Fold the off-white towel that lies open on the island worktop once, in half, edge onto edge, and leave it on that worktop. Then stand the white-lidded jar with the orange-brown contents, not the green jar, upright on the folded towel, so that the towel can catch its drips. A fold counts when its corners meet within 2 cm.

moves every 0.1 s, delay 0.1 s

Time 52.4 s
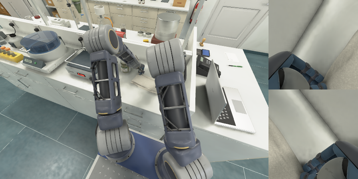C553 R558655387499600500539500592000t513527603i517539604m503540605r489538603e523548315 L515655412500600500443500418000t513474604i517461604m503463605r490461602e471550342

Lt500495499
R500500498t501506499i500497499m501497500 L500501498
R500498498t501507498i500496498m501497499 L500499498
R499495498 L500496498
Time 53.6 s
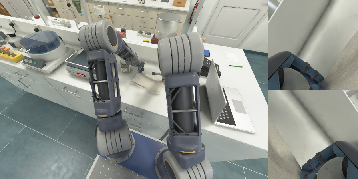C553 R556646385500600500539500592000t513528604i518538604m504538605r489538603e529541308 L513647409500600500443500418000t513473604i517460604m503463605r490461602e471544336

R500498499 L500497499
L500499499
hold
hold
hold
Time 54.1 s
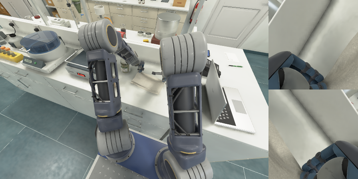C553 R556646384500600500539500592000t513528604i518538604m504538605r489538603e530540307 L513646409500600500443500418000t513473604i517460604m503463605r490461602e471543336

R498491497 L499491497
R496481494 L497482494
R495474490 L494474489
R493472486 L492471486
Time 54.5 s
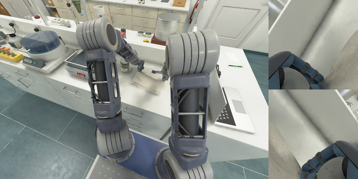C553 R555639383500600500539500592000t513528604i518538604m504538605r489538603e534535301 L512640407500600501443500418000t513473604i517460604m503463605r490461602e472539331

R490471482 L490470482
R487472478 L488472478
R485476474 L485476474
R483481471 L483481472
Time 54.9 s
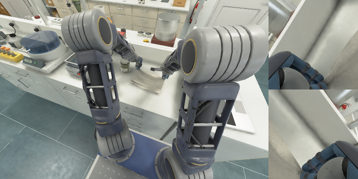C553 R550628374500600500539500592000t513528604i518538604m504538605r489538603e538527288 L507628398500600501443501418000t513473604i517460604m503463605r490461602e469531318

R483487470 L482486470e494487470
R483492469 L483491470
R484496471 L485495472
R486497475 L486498475
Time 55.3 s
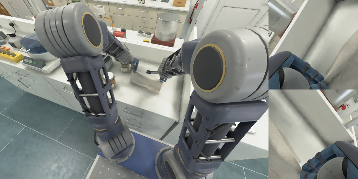C553 R544624363500600500539500592000t513528604i518538604m504538605r489538603e537524278 L501624388500600501443501417000t513473604i517460604m503463605r490461602e467527308

R489498480 L488498479
R491499483 L490498483
R495500490 L495499490
R498499496
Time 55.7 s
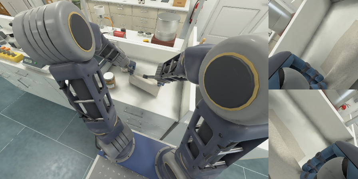C553 R539624355500600500539500592000t513528604i518538604m504538605r489538603e538522271 L496624380500600501444500417000t513473604i517460604m503463605r490461602e465525300

hold
R500499499
hold
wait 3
R503502505 L503502505
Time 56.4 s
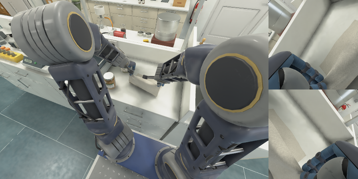C553 R539624355500600500539500592000t513528604i518538604m504538605r489538603e538522271 L496624380500600500443500418000t513473604i517460604m503463605r490461602e465524300

R507505512 L507505512
R510508517 L510507517
R512510520 L511509520
R512513521 L512513521
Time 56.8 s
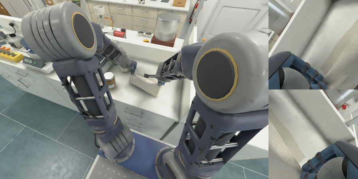C553 R542626360500600500539500592000t513528604i518538604m504538605r489538603e537523276 L498626384500600500443500418000t513473604i517460604m503463605r490461602e465526305

R512516521 L513516521
R511518520 L512518521
R511520520 L512520520
R511521519 L511521519
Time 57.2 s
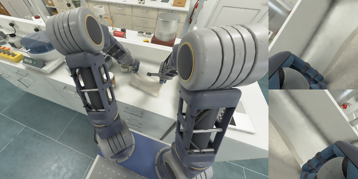C553 R547633369500600500539500592000t513528604i518538604m504538605r489538603e533528288 L504633394500600500443500418000t513473604i517460604m503463605r490461602e466532318

R510521517 L511521518
R509520516 L509520516
R508518515 L508519514
R507517512 L508517512
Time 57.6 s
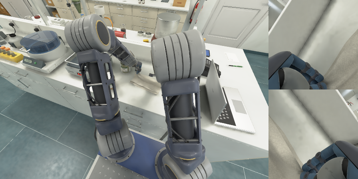C553 R551642377500600500539500592000t513528604i518538604m504538605r489538603e522537300 L508643402500600500443500418000t513473604i517460604m503463605r490461602e467539329

R506516510e481522519 L506516510
R505515508 L505514508
R504513506 L504512507
R503511504 L504510505
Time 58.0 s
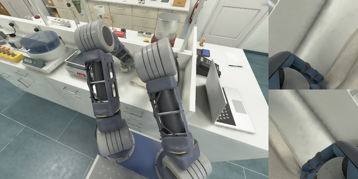C553 R554650382500600500539500592000t513528604i518538604m504538605r489538603e514546308 L511650407500600500444500417000t513473604i517460604m503463605r490461602e468545337

R502508503 L502508503
R501504501 L501504501
hold
R500499499 L500499499
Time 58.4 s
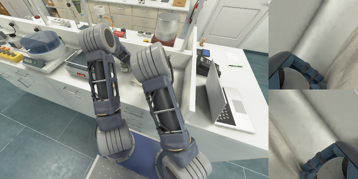C553 R555654384500600500539500592000t513528604i518538604m504538605r489538603e513550312 L512654409500600500443500418000t513473604i517460604m503463605r490461602e468548340

hold
Rt500506499i499496499
Rt500496502i500509503m499511503r498512503 Lt500505502i501490503m499489503r498489503
Rt500477502i503532504m498534504r497529504 L500498499t499524502i501472504m498465504r497471505
Rt500463499i500547500m500548500r498544501 Lt500534501i501455501m498451501r500453500
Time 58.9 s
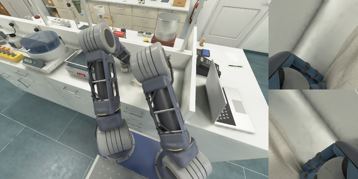C553 R555654384500600500539500592003t513527605i518543606m503543607r488544604e513550312 L512654409500600500443500418005t513475605i517456606m502458607r488456604e468548340

Rt500467498i500536498m500537498r501539497 Lt500529499i500464499m501462498r500461498
Rt500479497i498521497 Lt500519497i500476496r502477496
Ri499513497m500509498r503511497 Lm502491497r502490497
hold
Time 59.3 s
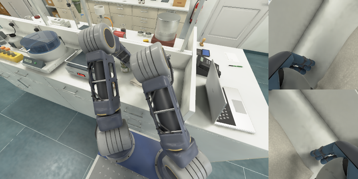C553 R555654384500600500539500592080t513491604i518582607m503586606r488587603e513550312 L512654409500600500443500418081t512507604i518415605m503414606r488413604e468548340

Rr501502499
hold
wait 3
R500498499
R500497499 L500498499
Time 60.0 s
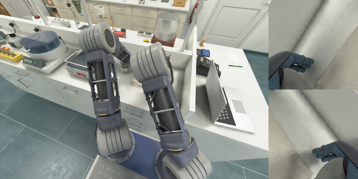C553 R555654384500600500539500592080t513489603i518587605m503589606r490590602e513550312 L512654409500600500443500418081t512510603i518411604m503410605r490410602e468548340

R500496499 L500496499
R500495499 L499494499
R501492498 L495490496500499500500
R502488497 L491485493500497500500
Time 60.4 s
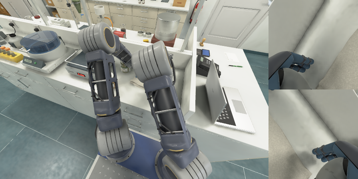C553 R555652384500600500539500592080t513489603i518587605m503589606r490590602e514549311 L512652409500600501444500417081t512510603i518411604m503410605r490410602e468547339

R502481496500499500500 L487476491500496500500
R501475495500498500500e527476483 L484470490500497500500
R501473496500498500500e523478482 L483469490500497500500
R502475497 L484471489500496500500
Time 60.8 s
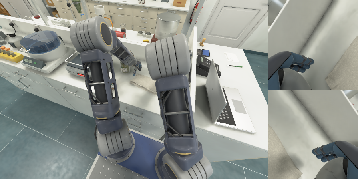C553 R555644382500600500537500593080t513489603i518587605m503589606r490590602e522541306 L506642405500600501447501415081t512510603i518411604m503410605r490410602e468540331

R502476496500498500500 L484471490500496500500
R501471494 L477468487500496500500
R503462494500498500500 L470464482500495500500
R503456492500497500500 L464465478500494500500
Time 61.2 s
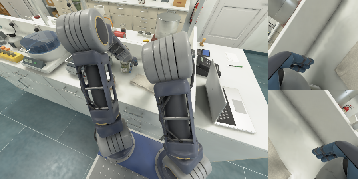C553 R556632381500600500535500594080t513489603i518587605m503589606r490590602e519537299 L497629400500600501453501412081t512510603i518411604m503410605r490410602e469532319

R505456490500496500500 L460470476499493500500
R506458489500496500500 L455480474499492500500
R506460488500496500500e505487476 L453489473500492500500
R506463487500495500500e509487477 L454496473500493500500
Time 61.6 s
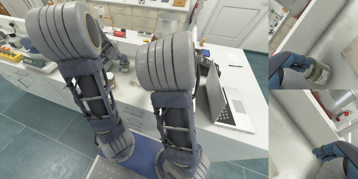C553 R558614377500600500530500595080t513489603i518587605m503589606r490590602e516533290 L479618390500600500463500407081t512510603i518411604m503410605r490410602e468525303

R507467486500495500500e511488478 L457499475500494500500
R507473486500495500500 L462502477500494500500
R507477485500495500500 L467503480500495500500
R506482486500495500500 L477508486499497500500e498500499
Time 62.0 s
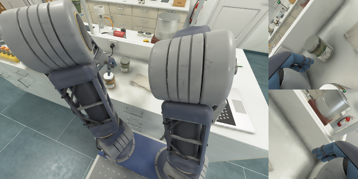C553 R562600371499600500522500598080t513489603i518587605m503589606r490590602e522526278 L460619380500600500472501404081t512510603i518411604m503410605r490410602e467522293

R506486488500496500500 L487514492e494502505
R504492492e502497494 L495512496500499501500e493502505
R501496496500499500500 Le496500502
L499500498500500500500
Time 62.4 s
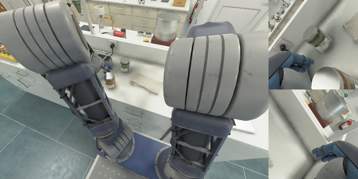C553 R563596368499600500518500598080t513489603i518587605m503589606r490590602e525525274 L457623378500600500474500403081t512510603i518411604m503410605r490410602e465523295

hold
L500499499
hold
L500505499
L500513499
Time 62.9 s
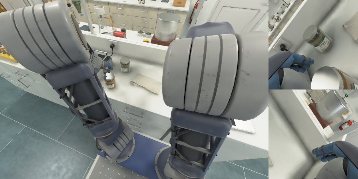C553 R563596368499600500518500598080t513489603i518587605m503589606r490590602e524525274 L457623378500600500474500404081t512510603i518411604m503410605r490410602e464523295

L500516500
L500514500
L500509499
L500503499
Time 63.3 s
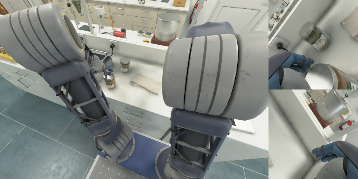C553 R563596368499600500518500598080t513489603i518587605m503589606r490590602e524525274 L457630378500600500474500404081t512510603i518411604m503410605r490410602e459525298

hold
hold
Lt500491501i499505501m500505500r500505500
hold
Li500506501m500505500r500504500
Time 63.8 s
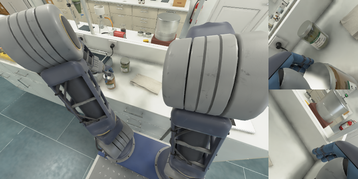C553 R563596368499600500518500598080t513489603i518587605m503589606r490590602e524525274 L457630378500600500474500404081t512508604i518413605m503411605r490411602e459525298

Lt500495500i500505500m500505500r500504500
Lt500495500m500505500r500504500
Lt500494500i500498500m500505500r500504500
Lt500499500m500505500r500504500
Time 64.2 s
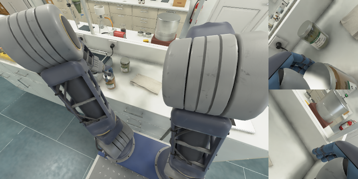C553 R563596368499600500518500598080t513489603i518587605m503589606r490590602e524525274 L457630378500600500474500404068t512499604i518419605m503418605r490417602e459525298

Lt500495500i500503500m500501500r500506500
Lt501483500i500512501m500505500
Lt501470497i500518500m500508500
Lt502465495i499518500m500510500
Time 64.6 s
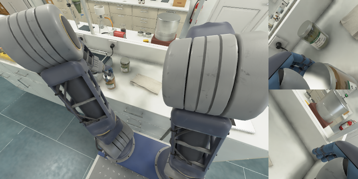C553 R563596368499600500518500598080t513489603i518587605m503589606r490590602e524525274 L457630378500600500474500404066t513498604i518420606m503419605r490423602e459525298

Li499519500m501511499r500505500
hold
Lt501467494i499520500m501512499
hold
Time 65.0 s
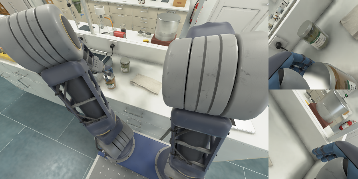C553 R563596368499600500518500598080t513489603i518587605m503589606r490590602e524525274 L457630378500600500474500403063t513496605i518420605m503420605r489424602e459525298

L500495499
L500487499
L502478499
L508470500
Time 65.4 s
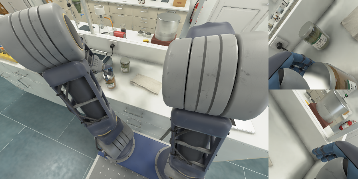C553 R563596368499600500518500598080t513489603i518587605m503589606r490590602e524525274 L457627378500600499474500404063t513496605i518421606m503420605r489424602e460525297

L517469501
L529476503
L540485504t500467494i498516500r502506500
L547492505
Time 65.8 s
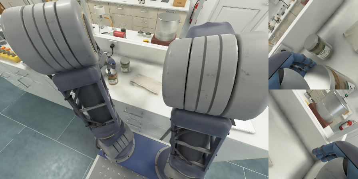C553 R563596368499600500518500598080t513489603i518587605m503589606r490590602e524525274 L466617379500600500474500403061t514495605i519424606m503420605r488422602e470522292

L549496505
L550498505
L550497505
L551497506
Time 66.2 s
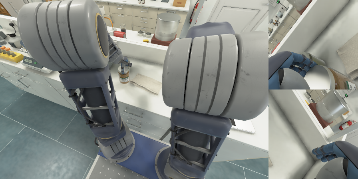C553 R563596368499600500518500598080t513489603i518587605m503589606r490590602e524525274 L487616382500600500474499404061t514495605i519424606m503420605r489422602e476521292

L550497506t499467494i498514500r503507500
L549497505
L546498504
L543498504
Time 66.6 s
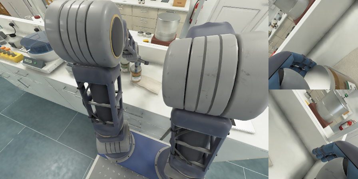C553 R563596368499600500518500598080t513489603i518587605m503589606r490590602e524525274 L508616385500600500474500404061t513495605i519424606m503420605r489421602e482522295

L538500504
L533505503
L526511502
L517515501
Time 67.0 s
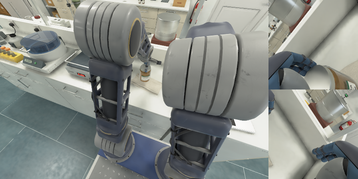C553 R563596368499600500518500598080t513489603i518587605m503589606r490590602e524525274 L523618387500600500474500404061t513495605i519424606m503420605r490421602e490523300

L509517500
L504516499
L501512498
Lt498468494i497515500
